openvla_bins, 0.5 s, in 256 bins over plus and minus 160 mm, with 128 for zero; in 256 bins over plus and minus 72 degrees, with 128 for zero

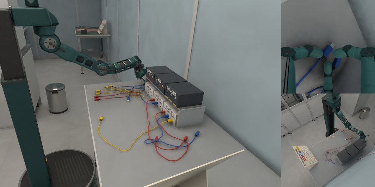R 70 -86 1549, 61 66 44, 54 6 -84, 26, tips 0 -21 136, 18 10 136, -19 11 137. Base. Camera 596, 3 -90 -42

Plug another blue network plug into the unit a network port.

135 134 133 128 128 128 44 128 128 128 128 128 128 128 128 128 128 128 128
